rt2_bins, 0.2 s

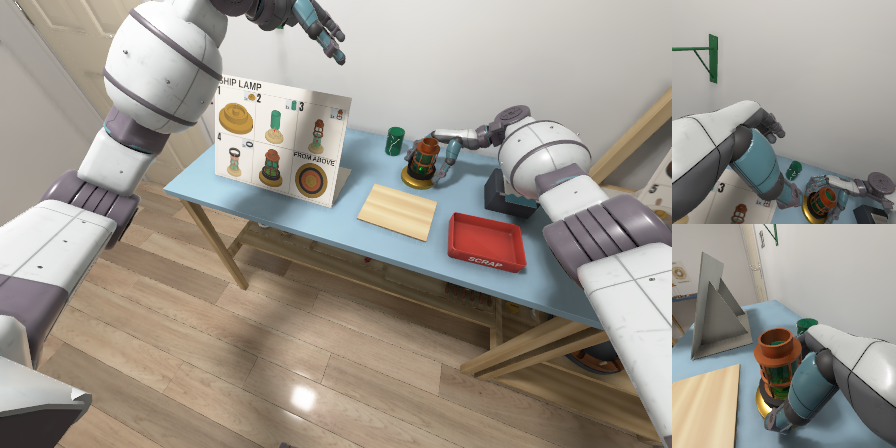R 920 -64 45, -44 44 -78, 64 76 7, 96, tips 22 0 153, 34 116 155, 9 116 154. L 846 204 376, 24 -73 -64, -95 -31 0, 95, tips 21 0 153, 29 -115 155, 6 -115 155. Base. Camera 214 21 569, 60 18 -78, 28 -96 0

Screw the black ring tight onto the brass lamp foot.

0 128 128 128 128 128 128 50 128 128 128 128 128 128 128 128 128 128 128 128 128 128 128 52 128 128 128 128 128 128 128 128 128 128 128 128
